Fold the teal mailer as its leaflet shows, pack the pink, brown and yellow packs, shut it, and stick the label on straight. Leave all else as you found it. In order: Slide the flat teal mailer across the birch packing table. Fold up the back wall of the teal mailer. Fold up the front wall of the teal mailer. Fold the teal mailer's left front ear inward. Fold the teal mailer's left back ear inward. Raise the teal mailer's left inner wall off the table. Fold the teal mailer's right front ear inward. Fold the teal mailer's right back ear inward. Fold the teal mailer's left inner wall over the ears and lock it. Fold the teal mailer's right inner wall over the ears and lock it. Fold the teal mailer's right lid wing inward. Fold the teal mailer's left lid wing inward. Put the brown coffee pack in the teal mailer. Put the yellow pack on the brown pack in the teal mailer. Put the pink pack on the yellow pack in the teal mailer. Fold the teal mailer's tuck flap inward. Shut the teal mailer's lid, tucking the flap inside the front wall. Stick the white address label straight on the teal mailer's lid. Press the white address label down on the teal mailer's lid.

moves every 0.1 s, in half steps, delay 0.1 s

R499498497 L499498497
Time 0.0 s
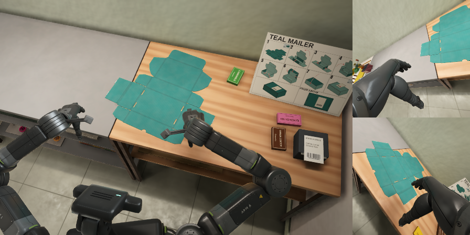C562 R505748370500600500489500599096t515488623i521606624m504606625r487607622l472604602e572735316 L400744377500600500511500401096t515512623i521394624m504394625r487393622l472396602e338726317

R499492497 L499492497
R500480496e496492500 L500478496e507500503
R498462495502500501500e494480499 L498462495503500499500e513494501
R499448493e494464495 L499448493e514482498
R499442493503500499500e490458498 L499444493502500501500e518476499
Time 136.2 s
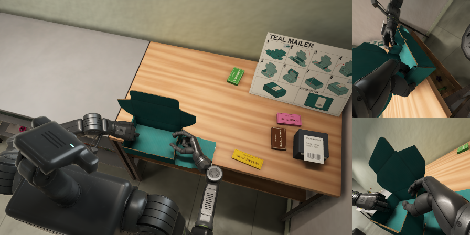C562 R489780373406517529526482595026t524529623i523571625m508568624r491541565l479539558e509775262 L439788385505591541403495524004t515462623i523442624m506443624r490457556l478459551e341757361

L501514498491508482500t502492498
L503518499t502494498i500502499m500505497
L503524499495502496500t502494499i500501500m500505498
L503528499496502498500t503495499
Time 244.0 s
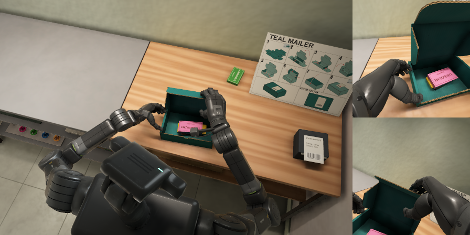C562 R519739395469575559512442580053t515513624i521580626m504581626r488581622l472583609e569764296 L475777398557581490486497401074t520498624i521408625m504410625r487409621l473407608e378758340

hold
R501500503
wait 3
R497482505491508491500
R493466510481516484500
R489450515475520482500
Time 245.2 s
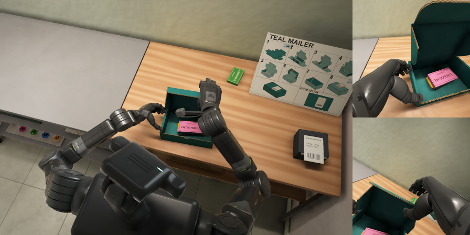C562 R517729399488589545518457589053t515513624i521580626m504581626r488581622l472583609e562755318 L475777398558581490486497401074t520498624i521408625m504410625r487409621l473407608e378758340

R491478544464504501500e492416574
R492494547464502506500e500420557
R491508549464500507500e496430547
R492524547463500509500e492442536
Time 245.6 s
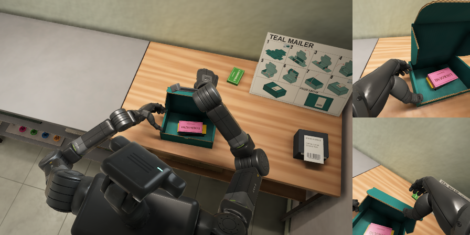C562 R514726406487597523520480596053t515513624i521580626m504581626r488581622l472583609e559740333 L475777398558581490486497401074t520498624i521409625m504410625r487409621l473407608e378758340

R492530540465500508500e491450529
R495524524477500507500e494468517
hold
R504502502
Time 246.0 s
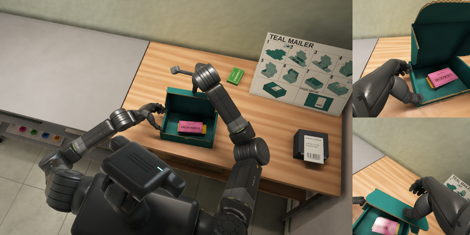C562 R512731412483598503521500598053t515513624i521580626m504581626r488581622l472583609e558730338 L475777398558581490486497401074t520499624i521409625m504410625r487409621l473407608e378758340

hold
hold
R499512488496500500500e511498496
R496524476491500500500e519498491
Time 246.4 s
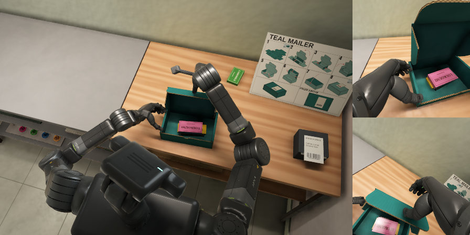C562 R512731412483598504521500598053t515513624i521580626m504581626r488581622l472583609e558730338 L475777398558581490486497401074t520498624i521409625m504410625r487409621l473407608e378758340

R495532467490500502500e521506488
R496532465
R496534465495500502500
R495534467t500500501
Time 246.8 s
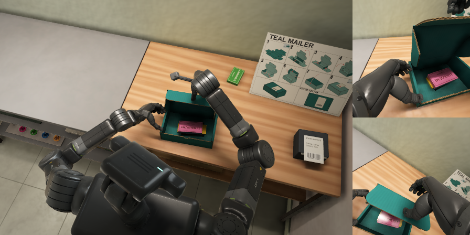C562 R511737406482598499521505598052t515514624i521580626m504581626r488581622l472583609e561731336 L475777398558581490486497401074t520498624i521409625m504410625r487409621l473407608e378758340

R495534467
R495536467
R495536469t500499500i500500499
R495538473503500499500
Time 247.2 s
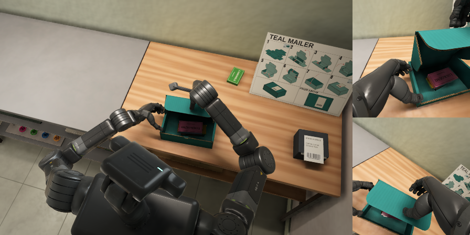C562 R509743399482598497521506598052t515514625i521580626m504581626r488581622l472583609e563737333 L475777398558581490486497401074t520498624i521409625m504410625r487409621l473407608e378758340

R494542475
R496542476505500498500
R495542478507500499500
R494544480512500499500t501501500
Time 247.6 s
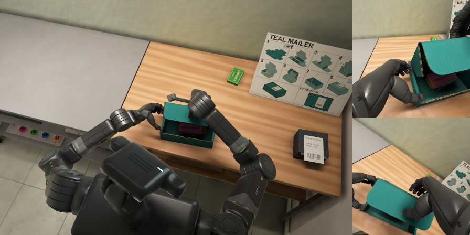C562 R508750394483599500521504598054t514512624i521580625m504581626r488581622l472583609e564742328 L475777398558581490486497401074t520498624i521409625m504410625r487409621l473407608e378758340

R494546484517500497500t501502500
R494546484521500497500
R495546482527500495500t502504500e508546449
R496544480531500495500t503505500e507548442
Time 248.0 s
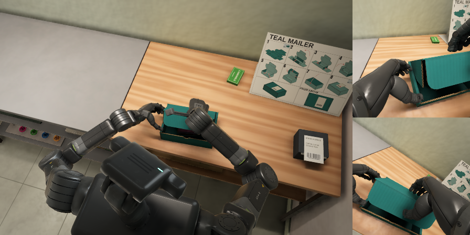C562 R507758391485598510521493598056t513510624i521580625m504581626r488581622l472583609e566749322 L475777398558581490486497401074t520498624i521408625m504410625r487409621l473407608e378758340

R496542480536500493500t503506500e512546437
R496538480536500493500t503507500e513538438
R497526488527500495500t504507500e509524456
Rt504507500
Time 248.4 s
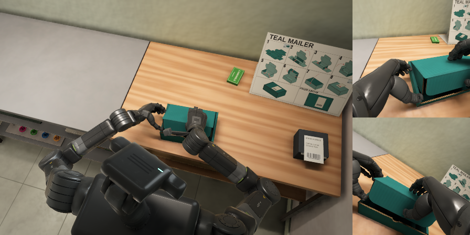C562 R506765387489594531519471594054t514511624i521580625m504581626r488581622l472583609e568757310 L475777397557581490486497401074t520498624i521408625m504410625r487409621l473407608e378758340

hold
hold
Rt504506500
R500504504
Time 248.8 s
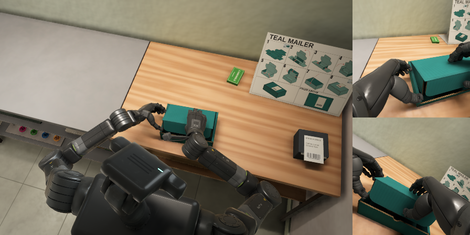C562 R506766386490593534519468593053t514513624i521580625m504581626r488581622l472583609e569758308 L475777397557581490486497401074t520498624i521408625m504410625r487409621l473407608e378758340

R499512502509502500500
R499520502517502497500t505506501
R497526501521500497500
R497526501522500495500
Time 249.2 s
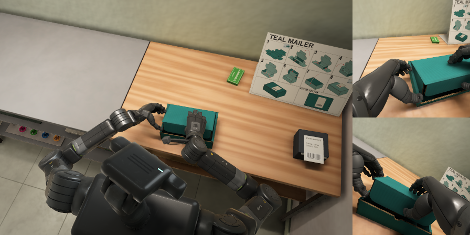C562 R506768386491591540519462591053t514513625i521580625m504581626r488581622l472583609e569760305 L475777397557581490486497401074t520498624i521408625m504410625r487409621l473407608e378758340

R498528499524500496500t505506500
R498526499524500496500
R498518499t506505499
R498508504
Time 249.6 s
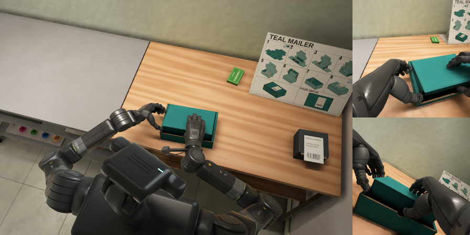C562 R505773385494585552517449584051t514514625i521580625m504581626r488581622l472583609e570763298 L475777397557581490486497401074t520497624i521408625m504410625r487409621l473407608e378758340

Lt495498500i500504501m500502500r500508500l500508501
Rt506503500
hold
R499500506496502500500t506500501i500502501m500502500r500502500l500502500 L503512497
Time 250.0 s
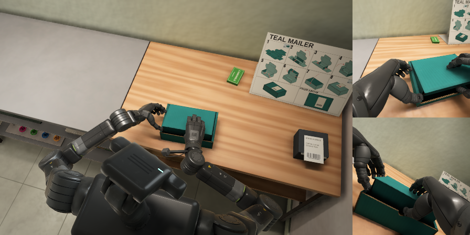C562 R505773385494584553517448584050t514515624i521580625m504581626r488581622l472583609e570764297 L475777397557581490487497401073t520498624i521408625m504411625r487416622l473415609e378758340

R496502505480504500500t506499501 L503500497t495499500i500502500m500498500r500493500l500492499
R495502502470504499500t506499500r500502500e482490544 L496484498
R492502498463504498500t505498500 L485468500
R495504497461504499500t505500500 L463452498i500500501
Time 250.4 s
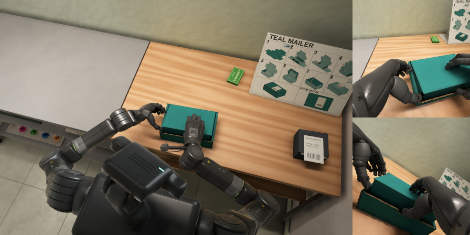C562 R505773384495591542519460590058t517511625i521582626m504585625r488583622l472585609e568763300 L475776397557582489486496401072t516497624i521410625m504410625r487410622l473407608e378758340

R495506497460504501500t501501500m500497500 L444444496r500499500
R496508498461502504500t496499500m500496500 L446450497t500501500
R498508499466500506500t495499500 L469470496i500500499
R500510500469500505500i500500499m500495499 Li500500499
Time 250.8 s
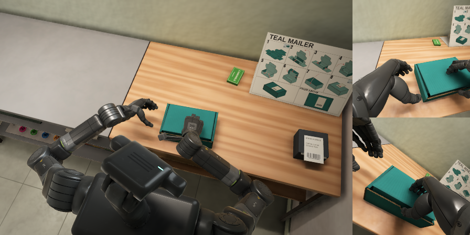C562 R504775383495598518521483596057t518512625i521582626m504585626r488583622l472585609e564761309 L466766397557582490486497401073t515497624i521409626m504410625r487409622l473407608e370752340

R502512501473500505500m500495499
R502512501480500504500
hold
hold
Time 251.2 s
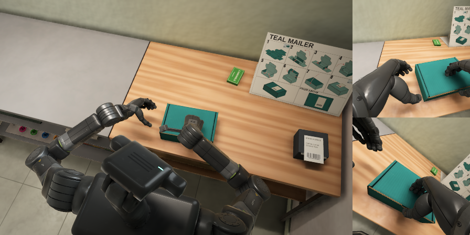C562 R504777383492600503521499598056t515511625i521582625m504581624r488583622l472585609e561760313 L465766397557582489486496401073t515497624i521409625m504410625r487409622l473407608e369750340

Rm500499501
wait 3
Rm500500502 L504500502
R501504498497500501500
hold
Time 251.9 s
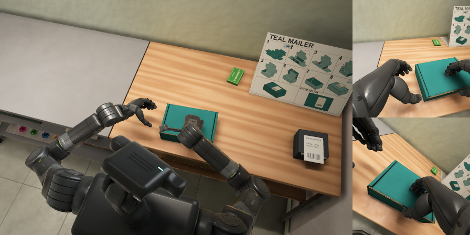C562 R504776383492600503521499598056t515511625i521582625m504581625r488583622l472585609e561760313 L465766397557582489486497401073t515497624i521409625m504410625r487409622l473407608e369750340

hold
hold
R504484495t500505500i500494501m500494501r500494500l500495500
R510462493t500511500i500489500m500489500r500489500l500489500e509484513
R518444495503502503500t500512500i500489500m500494499r500489500l500489500
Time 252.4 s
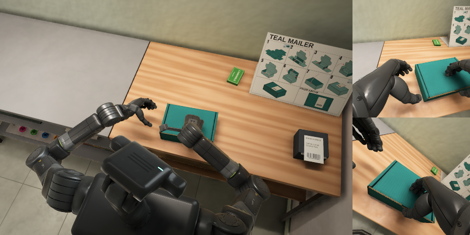C562 R504776382492600502521500598054t515512625i521581625m504581626r488582622l472584609e561760313 L466766397557582489486497401073t515497624i521409625m504410625r487409622l473407608e369751340

R529442496507504508500t500504500i500494500m500494499r500495500l500496500
R539452496512508512500t500503500i500497500r500497500l500497500
R548466500516512518500t500503499i500498500
R556484504520514523500t500501500i500499500l500499500
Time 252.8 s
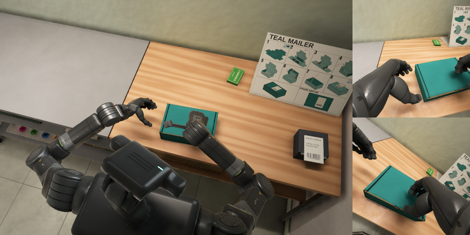C562 R508766382488599506523497597035t515521625i521571625m504571625r488572622l473575610e565757314 L466766397557582489486496401073t515497624i521409625m504410625r487409622l473407608e369751340

R563494507524516524500t500504499i500497500m500499500l500499500
R569500508527518523500t499500500i499500500m500500501
R576502507529520522500i500501500m500500501
R582504503531522519500t500499500m500501500e542506405
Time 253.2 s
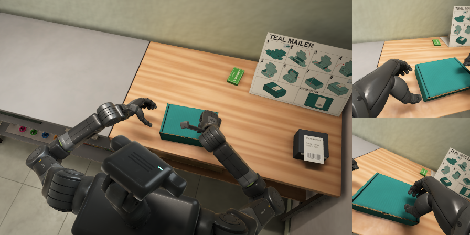C562 R519764384474594522534488593030t515525624i521568625m504570625r488570622l473573609e572760301 L466766397557582489486496401073t515497624i521409625m504410625r487409622l473407608e369751340

R589504499531522514500m500500499
R593502495531522510500
R599504491532522508500
R603504486531522504500
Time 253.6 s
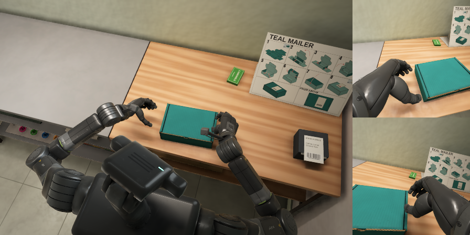C562 R535764385470584544549474583032t515524624i521570625m504570625r488570622l473573609e580760283 L466766397557582489486497401073t515497624i521409625m504410625r487409622l473407608e369751340

R609506480531522499500
R607504473531522495500e503494404
R607504468530522492500
R605504463527520488500
